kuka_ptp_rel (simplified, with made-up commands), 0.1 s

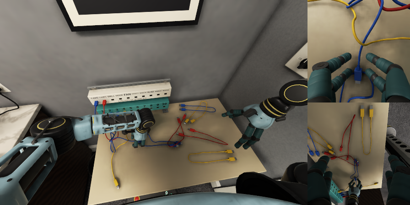R joints 61 119 -70 135 110 -70 -156, 282 -372 1021, 5 26 -97, -98 19 0, 112, tips 18 -66 131, 19 66 131, -19 66 131, -19 -66 131. L joints 65 9 -101 83 65 -91 -95, 388 41 810, -3 30 -95, 100 9 0, 27, tips 18 22 131, 19 -22 131, -19 -22 131, -19 22 131. Torso joints 753. Base. Camera 128 -15 1448, 63 -11 -77, -17 -99 0

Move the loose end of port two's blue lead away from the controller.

L: PTP_REL {A1 -0.11, A2 -0.11, A3 -0.05, A4 -0.21, A5 -0.07, A6 0.10, A7 -0.04}
L: GRIP(17.5)
